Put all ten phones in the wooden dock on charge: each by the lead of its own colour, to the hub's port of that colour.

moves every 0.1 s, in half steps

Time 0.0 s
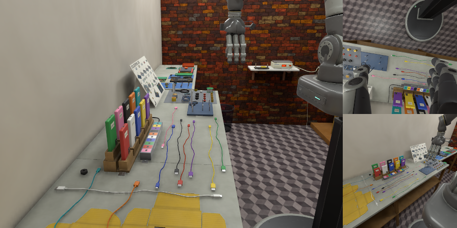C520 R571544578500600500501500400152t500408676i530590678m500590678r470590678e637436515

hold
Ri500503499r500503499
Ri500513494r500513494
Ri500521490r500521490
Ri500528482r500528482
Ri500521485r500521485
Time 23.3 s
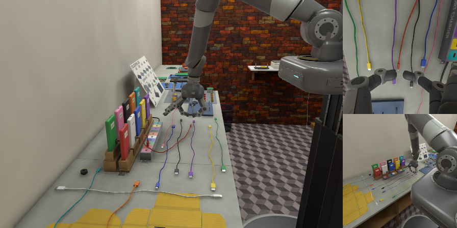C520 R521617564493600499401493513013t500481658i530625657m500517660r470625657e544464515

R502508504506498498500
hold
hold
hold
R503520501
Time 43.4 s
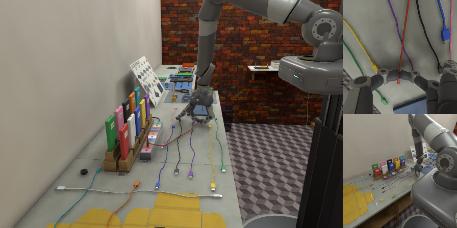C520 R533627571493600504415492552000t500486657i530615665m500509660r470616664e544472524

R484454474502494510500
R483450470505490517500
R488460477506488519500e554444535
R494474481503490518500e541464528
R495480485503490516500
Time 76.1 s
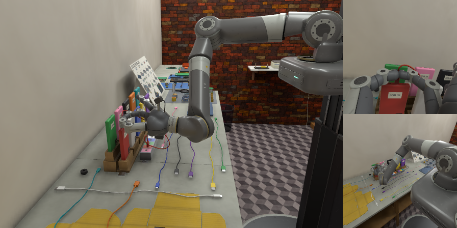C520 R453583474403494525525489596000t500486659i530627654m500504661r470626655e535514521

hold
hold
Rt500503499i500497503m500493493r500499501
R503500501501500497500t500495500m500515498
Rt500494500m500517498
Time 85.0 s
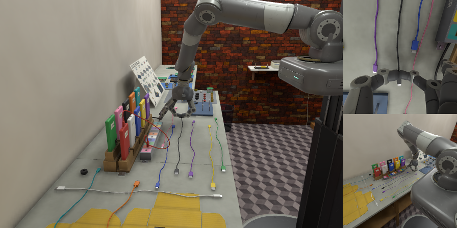C520 R509624581493600500400493505000t500487658i530606670m500507660r470607670e533490510

Rt500510495i500498501m500484490
Ri500508495r500508495
Rt500510494i500513491r500513491
Rr500512491
Ri500511491m500483489r500510492
Ri500510492r500509492
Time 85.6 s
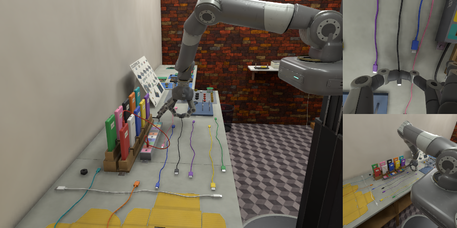C520 R509624582493600500400493505000t500487658i530619662m500507661r470619661e533490510

hold
hold
hold
hold
hold
R499492498498502501500
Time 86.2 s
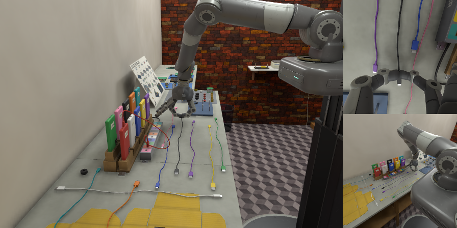C520 R509624581493600500400493506000t500487658i530626656m500507661r470626655e533490510

R499482498496506502500
R499468498490514502500
R498454496483522505500
R495444493475534508500
R494438492468544512500
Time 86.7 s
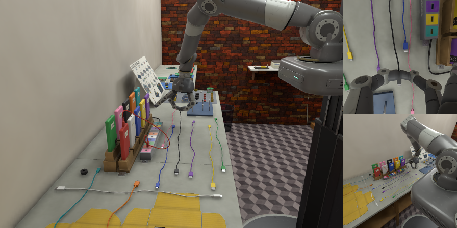C520 R508613580486598487405490528000t500487658i530626656m500507661r470626655e537482515

R493436488465546515500
R491436489467548519500
R489436485466548523500
R488436481468548527500
R486436478471550530500
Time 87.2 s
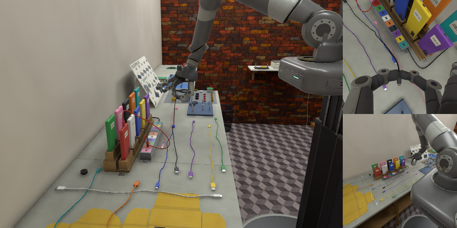C520 R504595575457586472430488571000t500487658i530626656m500507661r470626655e549466527

R482436473473548533500
R475438467476546536500
R469440463477546538500
R461440456480546539500e535458500
R452442449483542540500e523468492
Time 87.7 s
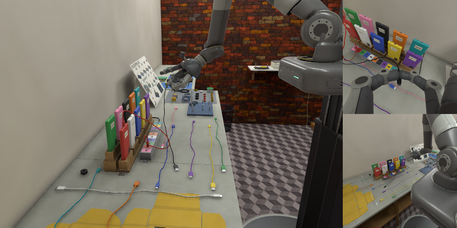C520 R495577565421559485473488596000t500487658i530626656m500507661r470626655e561451529

R442448440484538539500e515480495
R434454437486534539500e515490509
R425460432488530538500e501504508
R417466425490528537500
R411472419491522534500
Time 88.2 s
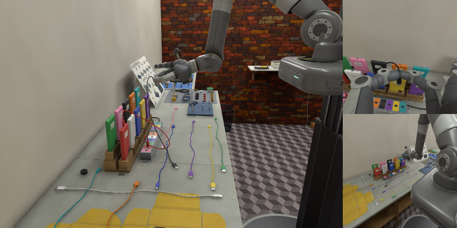C520 R475564547404527506506496600000t500487658i530626656m500507661r470626655e562449528

R408478418492518532500
R410484423490514528500
R414490428491510525500e449554483
R426504440494508522500
R442518455496506515500
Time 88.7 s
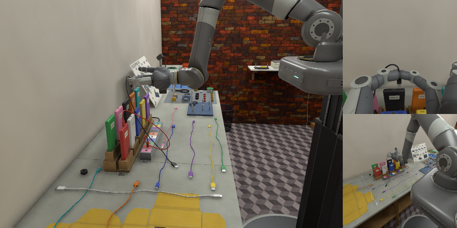C520 R452562529402506516517506598000t500487658i530626656m500507661r470626655e550462525

R461530475498504510500
R478536490
R489532496
R495520498
R498508501
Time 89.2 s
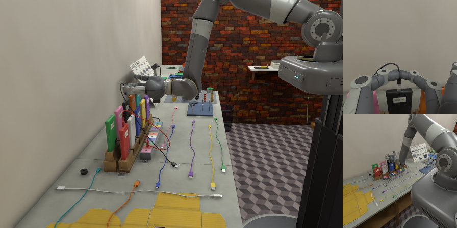C520 R447569527402503517518507598000t500487658i530626656m500507661r470626655e544473525

hold
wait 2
R500502500
R501508497500500504500
R501510497501500508500
R502512499501502508500
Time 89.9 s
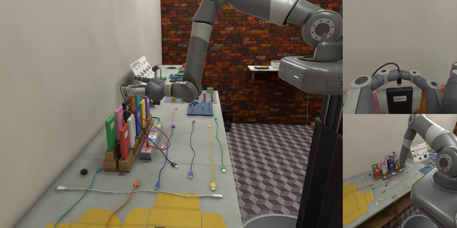C520 R447570526402500517517507598000t500487658i530626656m500507661r470626655e544476526

R502510499501502508500
R502510499501500508500
R502512499501500508500
R498510501
R496508502499500503500
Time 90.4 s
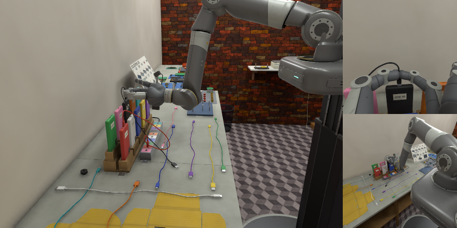C520 R447573526402493518518507598000t500487658i530626656m500507661r470626655e542484529

R497508499
R500510500
R500512500
R500516500
R500518500
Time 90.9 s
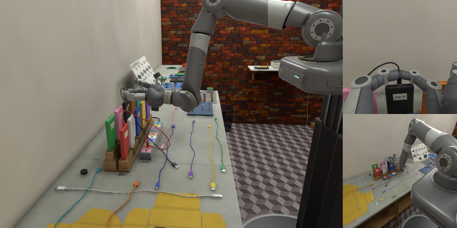C520 R447574526402492518518508598000t500487658i530626656m500507661r470626655e542486529

R502520499
R502520499
R502522499
R498502501500500500500
R500502500499500498500
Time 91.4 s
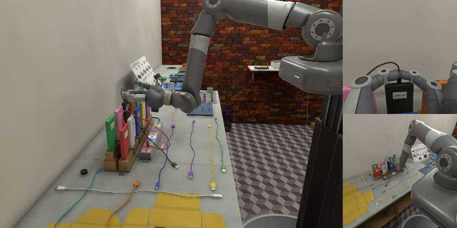C520 R447575527402492518518508598000t500487658i530626656m500507661r470626655e542487530

hold
hold
hold
R499502498
Rt500505497i500499501m500487491r500498502
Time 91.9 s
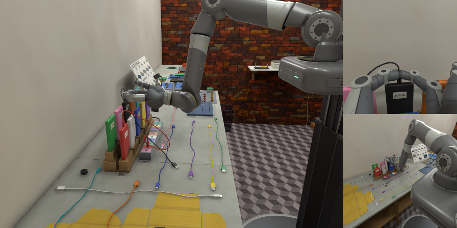C520 R447575527402492518518508598000t500487658i530626656m500507661r470626655e542487530

Rt500493500m500511499
R501500497t500492500m500513498
Rt500491500m500515499r500499501
Rt500495500m500507500
Rt500499500m500500501
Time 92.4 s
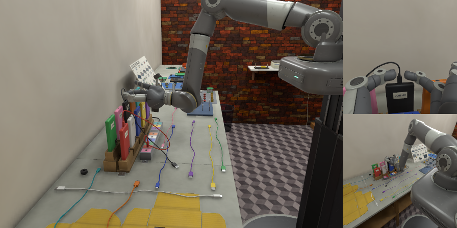C520 R447575526402492518518508598017t500479658i530625657m500520659r470625657e542487530

R500500500t500501500
hold
R502498499t500501500
R508496499m500499500
R516494497
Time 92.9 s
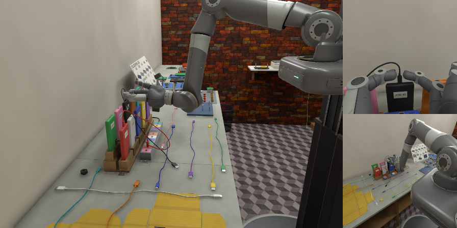C520 R448575526402493518518508598013t500480658i530625657m500517660r470625657e542486530

R530490494499502498500
R546488491
R563492484499506492500
R576502474495512485500e512468502
R584514464492520477500e508468494
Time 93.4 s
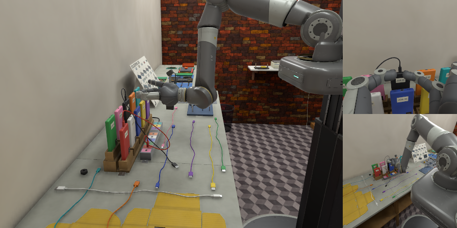C520 R465574521403502525525508596013t500481658i530625657m500517660r470625657e545480532

R589532453490528467500e502480490
R589544449486532462500e497484482
R585548446482532458500e493482473
R578550443478530455500e494478472
R568550440476528454500e496476471
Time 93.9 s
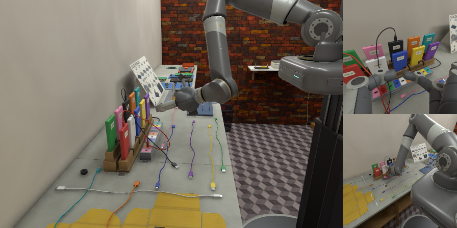C520 R488587508422542546554507584013t500481658i530625657m500517660r470625657e545474527

R556550439473526453500e502478480
R546548439470526452500e507482495
R532548438466522451500e508492509
R521546437463520450500e508506523
R510546437462518451500e505522533
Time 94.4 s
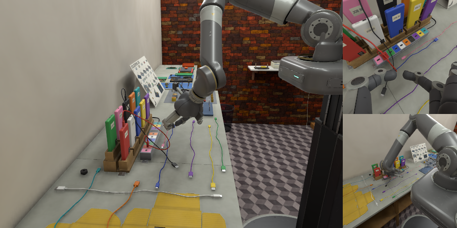C520 R499601491460582541573501569013t500481658i530625657m500517660r470625657e546471527

R501544436460516454500e502538534
R494544440459516455500e498558540
R489546439457516455500e496574541
R489546448460514463500e495578533
R489542459468512472500e492578523
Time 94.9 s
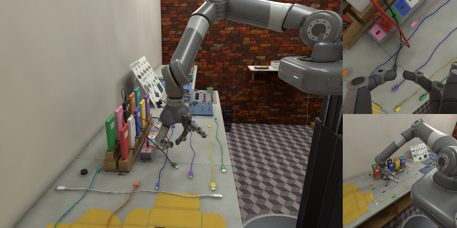C520 R498613475500599511581493559013t500481658i530625657m500517660r470625657e544487534

R493534473479508483500
R497526488490502491500
R500514496495500498500
hold
R500500500
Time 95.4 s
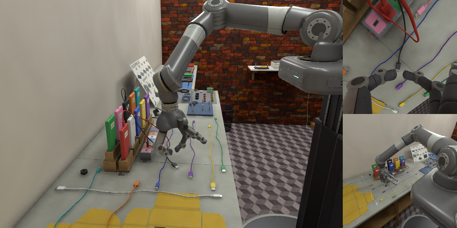C520 R498618472506600504582492557013t500481658i530625657m500517660r470625657e543496536

hold
hold
R497512503500502500500
R493526509500504500500
R493540514500506500500
R493548514501506502500
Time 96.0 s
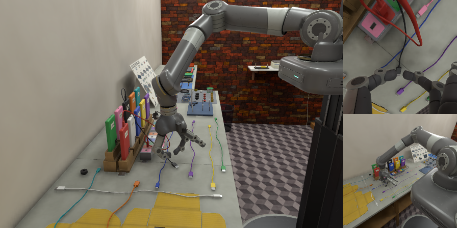C520 R497623474507600504583492555013t500481658i530625657m500517660r470625657e543499536

R495542509501504502500e499530503
R497530503
R499520503
R500512500
R500506500
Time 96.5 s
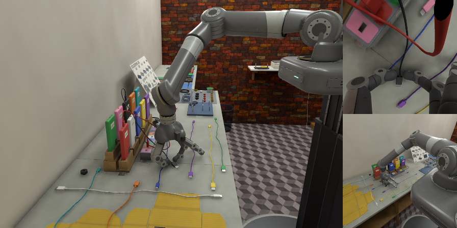C520 R496631475506600504584493553012t500481657i530625657m500517660r470625657e542505536

hold
Rt500500501
hold
Rt500503501m500496500
Rt500504501m500495500
hold
Rt500504500m500495500
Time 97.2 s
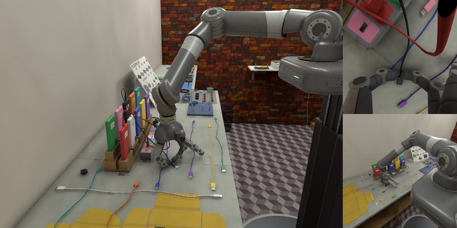C520 R496631475505600504584494553005t500484657i530625657m500512660r470625657e542505536

Rt500504500m500495500
Rm500495500
Rt500504500m500495500
Rt500504500m500501500
hold
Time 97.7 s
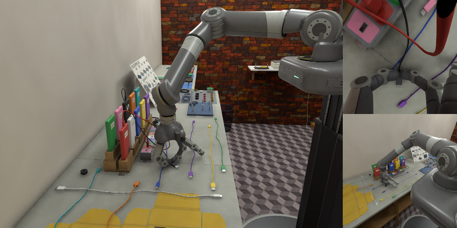C520 R496631475505600504584493553000t500487658i530625657m500509660r470625657e542505536

Rt500504500
Rt500504500
Rt500504500
Rt500504500
Rt500504500
Rt500504500
Rt500502498i500498501m500494497r500498502
Ri500497503r500495504
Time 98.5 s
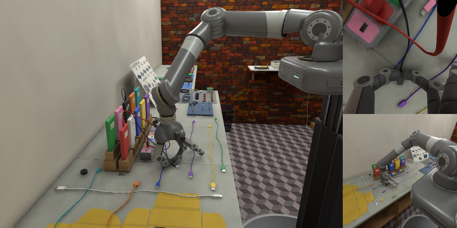C520 R496631475505600504584493553000t500491658i530624657m500512661r470624657e542505536

Ri500496503r500494505
Ri500494505
R503504501i500497503r500496503
hold
hold
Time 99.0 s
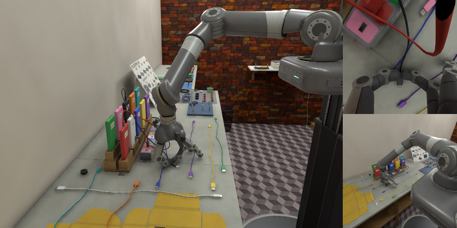C520 R496631475505600504584493553000t500490657i530617664m500510660r470617663e542505536

R503496501
R503490501
R500480500r500499501
R500472500t500504498i500500499m500494497r500497502
R500474500i500498501r500494505
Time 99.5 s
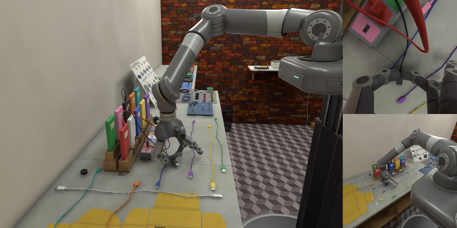C520 R496627475506600504584493553000t500490657i530618663m500510660r470616664e542502536

R500482500i500497502m500493496r500492505
R500490500t500505498i500498501m500492496r500492505
Rt500505497i500499500m500491495r500493504e502504504
Rt500506497r500492505
Ri500501499m500490494r500492504
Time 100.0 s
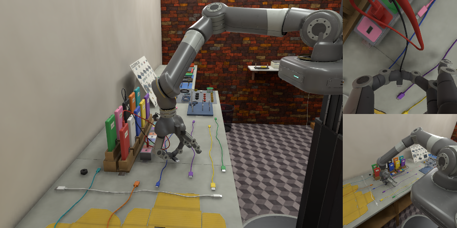C520 R496624475506600504584493553000t500490658i530607671m500510660r470606671e543500537

Ri500505496r500509495
Ri500505496r500513492
Ri500505497
Rr500510493
Rr500510492
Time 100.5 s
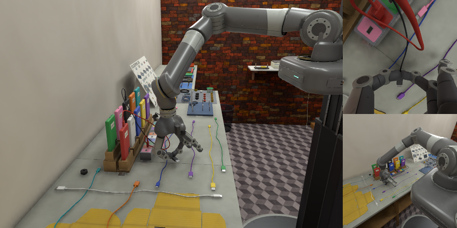C520 R496624475506600504584493553000t500490658i530607671m500510660r470616665e543501537

Ri500505496r500510491
Ri500505496
Ri500505496r500504496
hold
hold
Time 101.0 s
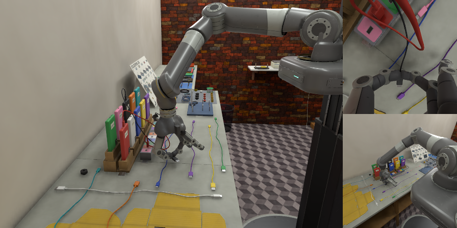C520 R496624475506600504584493553000t500490658i530609670m500510660r470623659e543501537

R501494502
R502486504503498503500
R501480508512494508500
R505478515523488512500
R507480525534482518500
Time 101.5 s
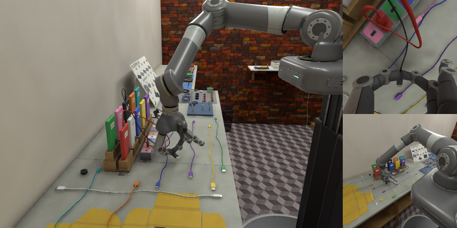C520 R496621478500599513582492557000t500490658i530609669m500510660r470624657e542494534

R507484532541478524500e483452446
R508486538545474529500e482462443
R507488543544472531500
R506488545544470536500
R506488550543470538500e480496439
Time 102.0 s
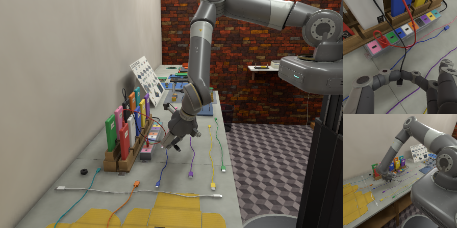C520 R497617489466582546568488572000t500490658i530609669m500510660r470624657e538484518

R503486553539470540500e481514451
R501486558537468541500e482528462
R495486563532466543500e484540479
R491486569528466545500e487552495
R484484579522466545500e495558518
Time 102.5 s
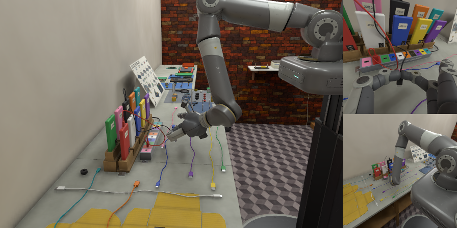C520 R496611506426545549549486586000t500490658i530609669m500510660r470624657e534491512

R477484588515464546500e504560544
R471484593510464544500
R466484593506466539500
R460490578503472532500
R457498562501480522500
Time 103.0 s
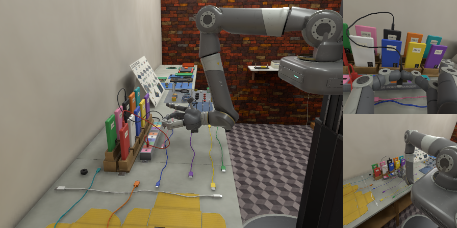C520 R486606528403510524523493597000t500490658i530609669m500510660r470624657e537503525

R458506540499488513500e502526506
R462510523499494507500e493520490
R471510508e493512488
R482506503
R494508502
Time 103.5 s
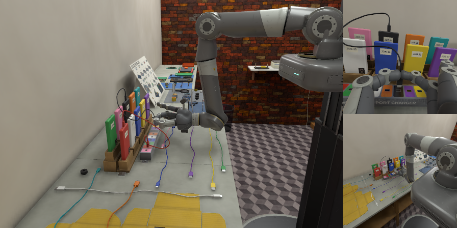C520 R477608534402503518518495598000t500490658i530609669m500510660r470624657e536508524

hold
hold
hold
R500500500
R499504498
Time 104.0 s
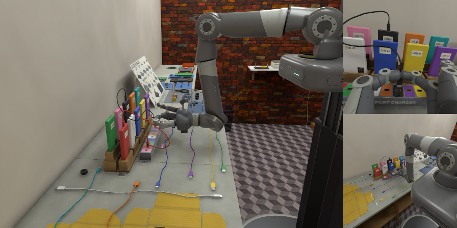C520 R477608534402504518518495598000t500490658i530609669m500510660r470624657e536508524

R497510499500498500500
R498512501
R500510500502498499500
R499510498
R497510499500498500500
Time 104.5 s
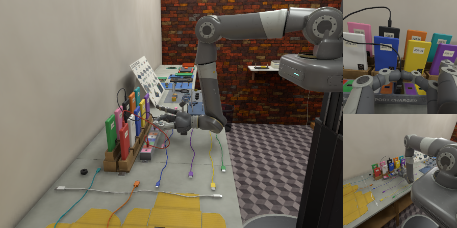C520 R476611534401504516516494598000t500490658i530609669m500510660r470624657e536510524

R496510500
R494508502
R498508501
R503508501
R507510501
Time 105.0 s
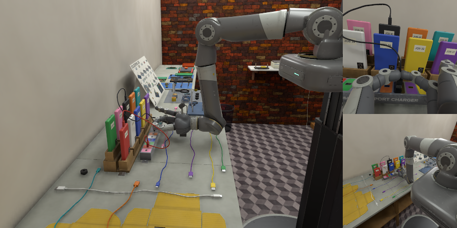C520 R476613534401503516516494599000t500490658i530609669m500510660r470624657e536512524

R510512502
R508514503r500504496
R505518502
R503520501
R503518501
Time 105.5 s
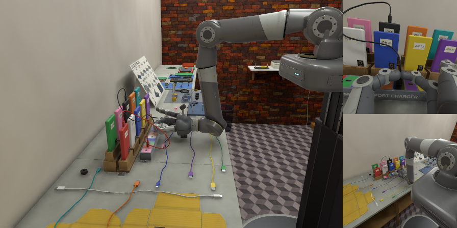C520 R476615534401503516516494599000t500490658i530609669m500510660r470626656e537515525

R503522501
R498502501500500500500
R501502502499500498500
hold
hold
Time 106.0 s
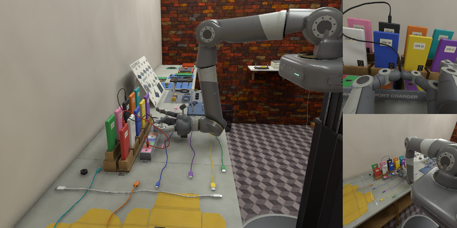C520 R476615534401503515515494599000t500490658i530609669m500510660r470626656e537514525

hold
hold
Rt500496500i500516487m500502500r500499500
R503502501t500489500m500508500
Rt500488500m500509500
Rt500488500i500508493m500507500r500504496
